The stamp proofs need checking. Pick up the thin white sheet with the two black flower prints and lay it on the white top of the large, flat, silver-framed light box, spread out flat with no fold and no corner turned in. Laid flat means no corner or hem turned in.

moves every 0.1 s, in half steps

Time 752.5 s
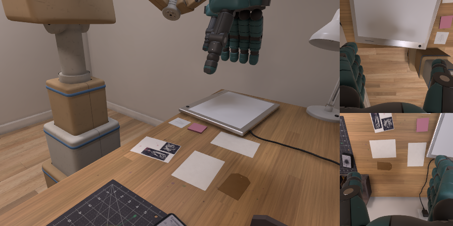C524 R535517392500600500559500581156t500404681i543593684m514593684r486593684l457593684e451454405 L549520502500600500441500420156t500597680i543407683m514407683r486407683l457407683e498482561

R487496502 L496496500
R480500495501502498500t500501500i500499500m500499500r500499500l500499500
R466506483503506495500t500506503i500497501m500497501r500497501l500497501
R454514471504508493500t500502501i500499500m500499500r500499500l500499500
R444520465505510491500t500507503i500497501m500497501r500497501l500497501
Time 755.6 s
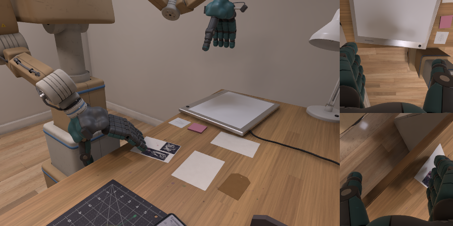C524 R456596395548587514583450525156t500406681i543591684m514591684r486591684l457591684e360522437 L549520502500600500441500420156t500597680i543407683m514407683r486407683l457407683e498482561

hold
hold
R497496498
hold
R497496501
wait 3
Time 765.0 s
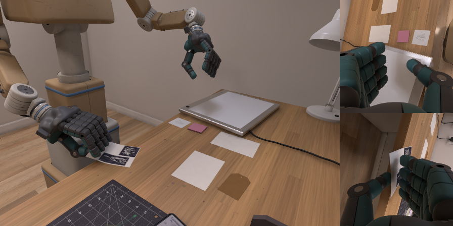C524 R442589392584553486553415492012t500480680i543518683m514518683r486518683l457518683e335514453 L531546475509577436417541538045t500537681i543466683m514466683r486466683l457466683e465498575

L495498497
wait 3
L497496498
L494494499
L494492499
hold
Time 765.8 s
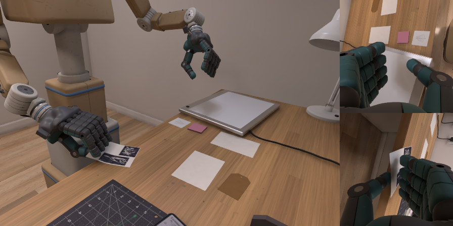C524 R442589392584553486552415492012t500480680i543518683m514518683r486518683l457518683e335514453 L530545475509576436417542538045t500537681i543466683m514466683r486466683l457466683e465498575

hold
Rt500501500i500498500m500498500r500498500l500498500 L496502491499508497500
Rt500504500i500496500m500496500r500496500l500496500 L494506483496516495500
Ri500496500m500496500r500496500l500496500 L488506472493522492500
Rt500504500i500496500m500496500r500496500l500496500 L482504467491526488500
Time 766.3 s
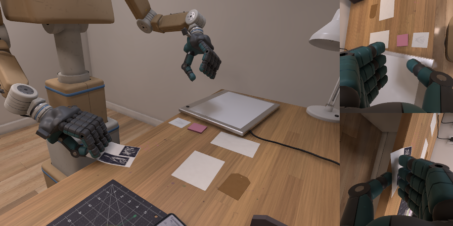C524 R442589392584553486553415492006t500482680i543515683m514515683r486515683l457515683e335514453 L529547472505574433424546545045t500537681i543466683m514466683r486466683l457466683e465501572

Rt500504500i500496500m500496500r500496500l500496500 L478502462491528488500
R497496501t500504500i500496500m500496500r500496500l500496500 L477502464491528488500
Rt500504500i500496500m500496500r500496500l500496500 L477504464491528488500
R498496499t500504500i500496500m500496500r500496500l500496500 L478504462491528488500
R501486498t500504500i500496500m500496500r500496500l500496500 L478502462490528490500
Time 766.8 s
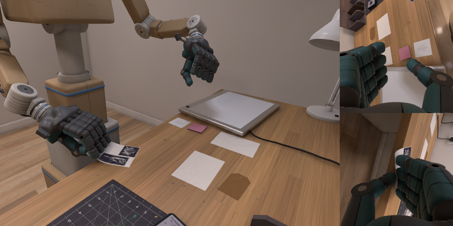C524 R442589392584553486553415492000t500487680i543509683m514509683r486509683l457509683e335514453 L524548461494568427444559559045t500537681i543466683m514466683r486466683l457466683e464507562

R504472498500498500500t500504500i500495500m500495500r500495500l500495500 L478502462490530490500
R506458497500494500500t500505500i500495500m500495500r500495500l500495500 L478502462491530488500
R511448497500486500500t500503498i500499499m500499499r500499499l500499499 L476502461491528488500
R516446496500476500500t500505498i500498499m500498499r500498499l500498499 L476502461491528488500
R523448492501468503500 L475502463491528488500
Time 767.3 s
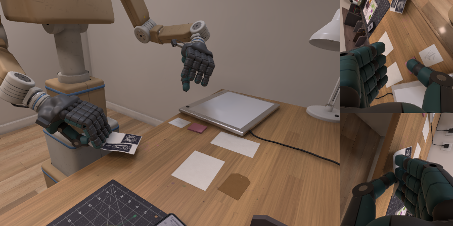C524 R445578392584554495554416498000t500487681i543507684m514507684r486507684l457507684e334515451 L518550450481562424469570565045t500537681i543466683m514466683r486466683l457466683e465512551

R529450494501466503500 L475502463491528488500
R533454496500464500500 L475502463490528490500
R536460498500464500500 L477502464492528491500
R539466497500464500500 L477502464493528489500
R539470500500464500500 L474502464491528488500
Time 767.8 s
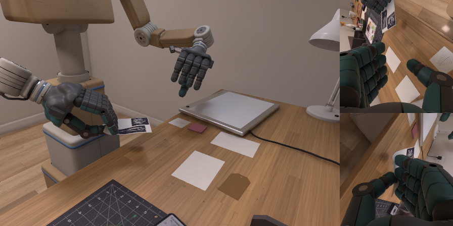C524 R455567392580555523553417516000t500487681i543507684m514507684r486507684l457507684e338520430 L511551440467558426496577563045t500537681i543466683m514466683r486466683l457466683e467515538

R541472501499464502500 L473502466491528488500
R540476502501466503500 L473502466491528488500
R542480503502466501500 L473502466491528488500
R541484505500466500500 L473502466491528488500
R539486504499466502500 L474502469491528488500
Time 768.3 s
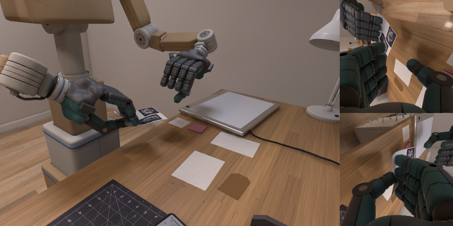C524 R466562393567556548546417533000t500487681i543507684m514507684r486507684l457507684e355522411 L504553430454556432521582553045t500537681i543466683m514466683r486466683l457466683e468516525

R532490505501470503500 L476502473492526491500
R525492505501474503500 L478502478493522492500
R517494507500480500500 L483502486495516493500
R510494506500486500500 L487498490496510495500
R504496505
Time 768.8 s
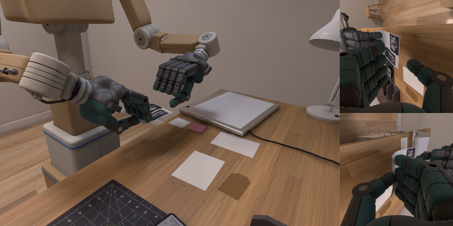C524 R473561394554557562538418543000t500487681i543507684m514507684r486507684l457507684e369520402 L499554424446556437537583542045t500537681i543466683m514466683r486466683l457466683e469516517

hold
hold
R497498501
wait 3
L499498502
hold
hold
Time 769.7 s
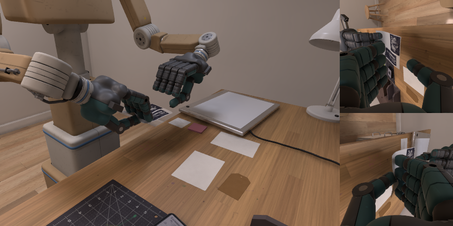C524 R473561394554557562538418543000t500487681i543507684m514507684r486507684l457507684e369520402 L499555424446556438537583542045t500537681i543466683m514466683r486466683l457466683e469516517

hold
L493512496499502502500t500495500i500505500m500505500r500505500l500505500
L484528488495504504500
L475532476494506506500t500494500i500505500m500505500r500505500l500505500
L466524467493506505500t500494500i500505500m500505500r500505500l500505500
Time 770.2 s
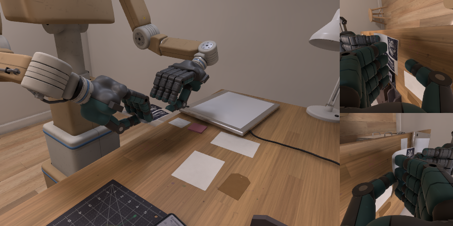C524 R473561394554557562538418543000t500487681i543507684m514507684r486507684l457507684e369520402 L496560420441552438535585538036t500533681i543471683m514471683r486471683l457471683e469516513

L463512465494504503500t500495500i500505500m500505500r500505500l500505500
L464504470495504504500t500495500i500505500m500505500r500505500l500505500
L472498477t500495500i500504500m500504500r500504500l500504500
L480496482499502502500t500495500i500504500m500504500r500504500l500504500
Lt500495500i500504500m500504500r500504500l500504500
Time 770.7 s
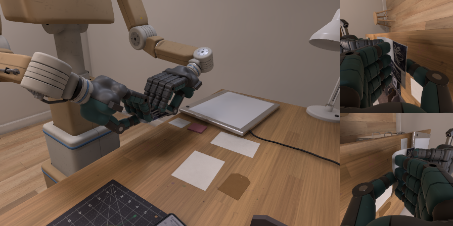C524 R473561394554557562538418543000t500487681i543507684m514507684r486507684l457507684e369520402 L488562413438548438534588534022t500526680i543478683m514478683r486478683l457478683e465516506

Lt500495500i500504500m500504500r500504500l500504500
L498496503t500495500i500504500m500504500r500504500l500504500
Lt500495500i500504500m500504500r500504500l500504500
Lt500495500i500504500m500504500r500504500l500504500
Lt500495500i500504500m500504500r500504500l500504500
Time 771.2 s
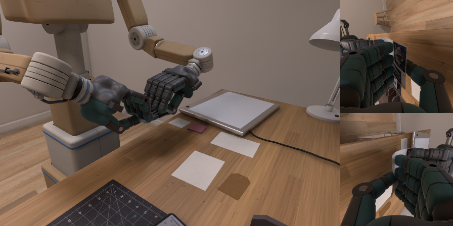C524 R473561394554557562538418543000t500487681i543507684m514507684r486507684l457507684e369520402 L488562413438548438534588534010t500520680i543484683m514484683r486484683l457484683e465516506

Lt500495500i500504500m500504500r500504500l500504500
Lt500495500i500504500m500504500r500504500l500504500
Lt500495500i500504500m500504500r500504500l500504500
Lt500495500i500504500m500504500r500504500l500504500
Lt500495500i500504500m500504500r500504500l500504500
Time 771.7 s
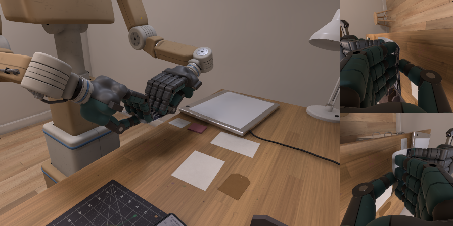C524 R473561394554557562538418543000t500487681i543507684m514507684r486507684l457507684e369520402 L488562413438548438534588534000t500514680i543490683m514490683r486490683l457490683e465516506

Lt500495500i500504500m500504500r500504500l500504500
Lt500495500i500505500m500505500r500505500l500505500
Lt500494499i500505500m500505500r500505500l500505500
Lt500497499i500501500m500501500r500501500l500501500
Lt500494498i500502499m500502499r500502499l500502499
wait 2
Rt500499501i500504501m500504501r500504501l500504501 Lm500503499r500503499
Rt500473504i500522504m500522504r500522504l500522504 Li500503499
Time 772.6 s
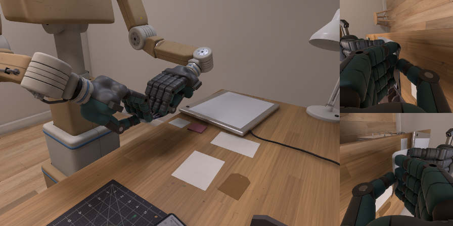C524 R473561394554557562538418543000t500487681i543508684m514508684r486508684l457508684e369520402 L488562413438548438534588534000t500513682i543492684m514492684r486492684l457492684e465516506

Rt500448503i500554503m500554503r500554503l500554503
Rt500442500i500558500m500558500r500558500l500558500
Ri500542497m500542497r500542497l500542497
Rt500469495i500522496m500522496r500522496l500522496
Ri500512497m500512497r500512497l500512497
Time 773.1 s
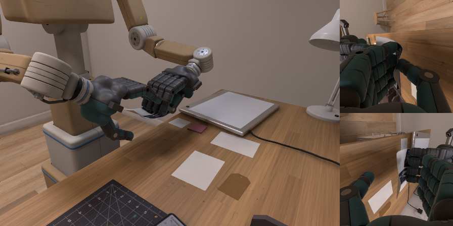C524 R473561394554557562538418543112t500431683i543569686m514569686r486569686l457569686e369520402 L488562413438548438534588534000t500513682i543492684m514492684r486492684l457492684e465516506

hold
hold
hold
R493496496 L505496507
R484496484 L514496520
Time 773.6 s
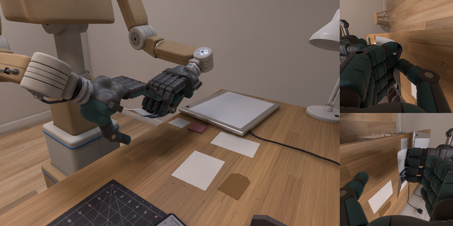C524 R473560394554557562538418543128t500422681i543575684m514575684r486575684l457575684e369520401 L489562413438548438534588534000t500513682i543492684m514492684r486492684l457492684e465516506

R473496471 L523494532500496500500
R463492460 L529494542500490500500
R457490455 L536496550503482499500
R455486454 L542496556504472500500
R457482455 L548496560504466500500
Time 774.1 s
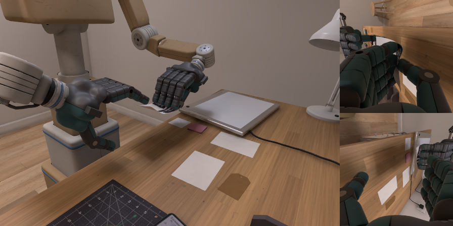C524 R463559383554557562538418543128t500421681i543575684m514575684r486575684l457575684e360517392 L498561425447550431529587541000t500513682i543492684m514492684r486492684l457492684e466517519

R457480455 L554498563506464501500
R461480459 L557500565506464501500
R467480465 L561502567505464499500
R474482473 L563502571505464499500
R480484482 L563504571504464500500
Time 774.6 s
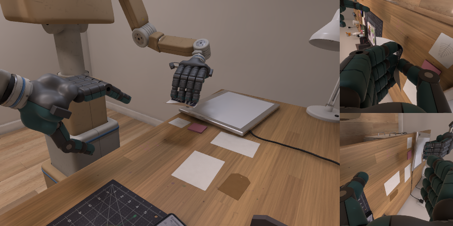C524 R453554371554557562538418543128t500421681i543575684m514575684r486575684l457575684e352512382 L515562443473554420512584553000t500513682i543492684m514492684r486492684l457492684e464516541

R487488490 L566506570505464499500
L566506570505464499500
L567506568505464499500
L565508567507464500500
L563510566507464500500
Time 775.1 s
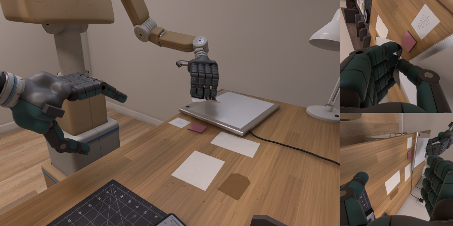C524 R452553370554557562538418543128t500421681i543575684m514575684r486575684l457575684e351511381 L535564462500559419493581559000t500513682i543492684m514492684r486492684l457492684e464510557

L563512564505464499500
L561514563505464499500
L560514560507464500500
L555514557507464500500
L551516552508462498500
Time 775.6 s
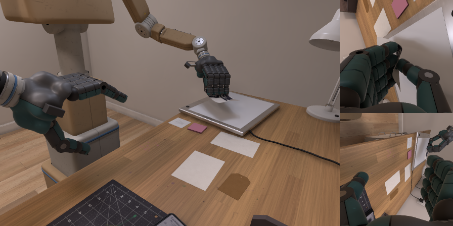C524 R452553370554557562538418543128t500421681i543575684m514575684r486575684l457575684e351511381 L552568479526563427473577557000t500513682i543492684m514492684r486492684l457492684e463506565

L545520546508462498500
L541520542506464497500
L535520536505466499500
L527520529507468500500
L519520523507474500500
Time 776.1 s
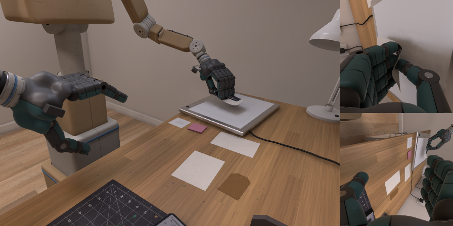C524 R452553370554557562538418543128t500421681i543575684m514575684r486575684l457575684e351511381 L564574490548567443455574550000t500513682i543492684m514492684r486492684l457492684e461507565

L513518517505480499500
L509518512503488499500
L506520510501494498500
L504516509
hold
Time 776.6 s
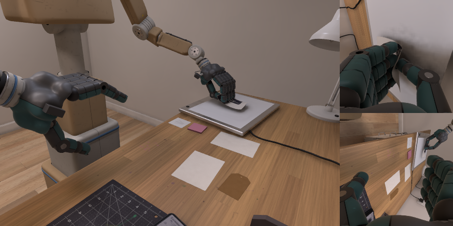C524 R452553370554557562538418543128t500421681i543575684m514575684r486575684l457575684e351511381 L567580494554568450451574546000t500513682i543492684m514492684r486492684l457492684e460509562

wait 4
L497496498
hold
hold
hold
Lt500497498i500500499m500500499r500500499l500500499
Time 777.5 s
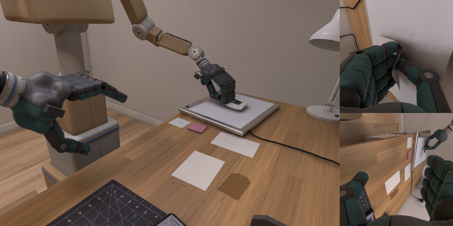C524 R452553370554557562538418543128t500421681i543575684m514575684r486575684l457575684e351511381 L567580494554568450451573547000t500513682i543492684m514492684r486492684l457492684e460509562

L497494501t500509499i500488500m500488500r500488500l500488500
L497492501t500522499i500479500m500479500r500479500l500479500
L494490503t500523500i500475500m500475500r500475500l500475500
L487490511t500521499i500481499m500481499r500481499l500481499
L480492519t500515499i500490499m500490499r500490499l500490499
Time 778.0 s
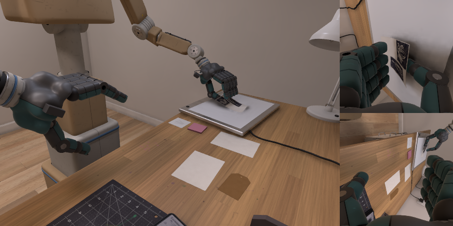C524 R452553370554557562538418543128t500421681i543575684m514575684r486575684l457575684e351511381 L566579495554568450451574547036t500530681i543468684m514468684r486468684l457468684e459508564

L470492529t500513499
L463488536t500512500
L454478548t500510500
L449462556t500508500
L456444553t500501500
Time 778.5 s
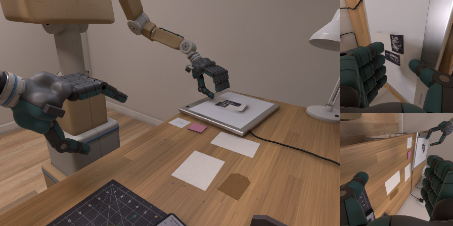C524 R452553370554557562538418543128t500421681i543575684m514575684r486575684l457575684e351511381 L556574506554568450451573547053t500543680i543464683m514464683r486464683l457464683e451502577

L466432543t500497500
L478430526
L488436514
L494448506
L496462502
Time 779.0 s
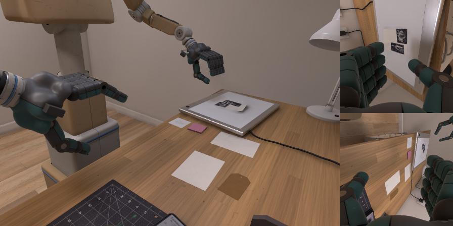C524 R452553370554557562538418543128t500421681i543575684m514575684r486575684l457575684e351511381 L551557513554568450450573547051t500541680i543464683m514464683r486464683l457464683e451486592

L497478501
hold
hold
L511496485505500507500t500498500i500502500m500502500r500502500l500502500
L524498470511500513500t500492500i500508500m500508500r500508500l500508500
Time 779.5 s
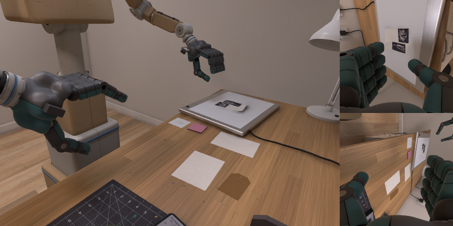C524 R452553370554557562538418543128t500421681i543575684m514575684r486575684l457575684e351511381 L551555512552570451449572548050t500540680i543464683m514464683r486464683l457464683e453485593

L539498456517498519500t500489500i500511500m500511500r500511500l500511500
L544502451521498524500t500489500i500505500m500505500r500505500l500505500
L545506450523498525500t500496500i500505500m500505500r500505500l500505500
L541510452523498525500t500496500
L536514458523498525500t500499500i500501500m500501500r500501500l500501500
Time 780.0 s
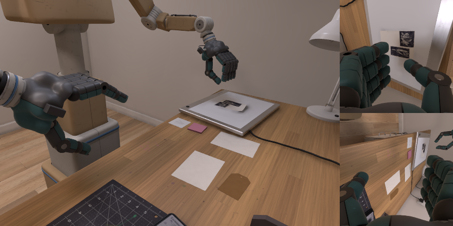C524 R452553370554558562538418543128t500421681i543575684m514575684r486575684l457575684e351511381 L564558500536587467435549558031t500531680i543474683m514474683r486474683l457474683e472497571

L533520463523498525500t500491498i500503499m500503499r500503499l500503499
L532526465523498525500t500497500i500501500m500501500r500501500l500501500
L529530466523498525500t500494498i500503499m500503499r500503499l500503499
L524536470523496525500t500501502i500500501m500500501r500500501l500500501
L521540475522496522500t500497500i500501500m500501500r500501500l500501500
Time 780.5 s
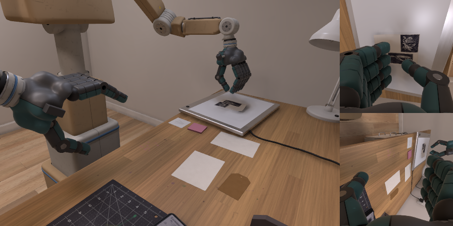C524 R452553370554558562538418543128t500421681i543575684m514575684r486575684l457575684e351511381 L572568490513598487425518564023t500526679i543477683m514477683r486477683l457477683e491500540

L515542481516498516500t500502502i500499501m500499501r500499501l500499501
L511542485511500509500
L507538492507500504500t500502500
L504530498t500501500
L502514501
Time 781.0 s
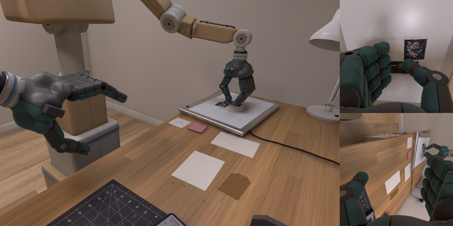C524 R452553370554557562538418543128t500421681i543575684m514575684r486575684l457575684e350511381 L576579487502600497424504565026t500527680i543475684m514475684r486475684l457475684e499496522

hold
L497496501499500497500
L496498502
hold
L497500501
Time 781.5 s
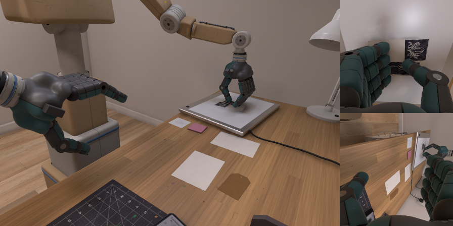C524 R452553370554557562538418543128t500421681i543575684m514575684r486575684l457575684e350511381 L576580487504600496424505565026t500527680i543475684m514475684r486475684l457475684e499496522

L497504501
L497504501
L497504501
L497504501
L497504501
